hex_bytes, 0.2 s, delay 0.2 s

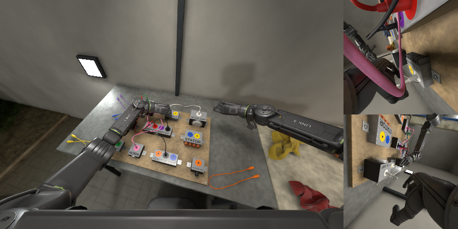R 269 458 435, -6 50 86, -100 0 -6, 32, tips 13 9 91, 13 70 91, 6 36 62, -8 34 55, -18 33 50. L -23 548 506, 49 48 73, -83 -1 56, 7, tips 15 -26 91, 15 -53 92, 5 -38 52, -8 -36 46, -19 -35 42. Base. Head 0 50. Camera 622, 0 77 64, 100 0 0

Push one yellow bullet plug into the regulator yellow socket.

8008008008008008009B98008008008008008008008008008008008008008008007768C05FF7708247B29967FF8208087FF7E0805800800831801802825801801822800800800800800
